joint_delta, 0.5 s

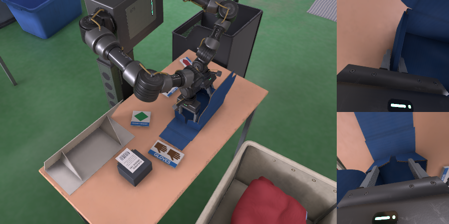R joints 83 18 -108 94 -70 -8 78, 497 -137 85, 0 1 -100, -100 4 0, 81. L joints 79 12 -123 101 -54 -44 -6, 507 110 27, 46 -2 -89, -4 -100 0, 14. Torso joints 816. Base. Camera 935 -927 1252, -36 51 -78, 82 57 -1

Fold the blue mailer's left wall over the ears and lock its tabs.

R489497494488509495490502 L487495480477535492477499 T497
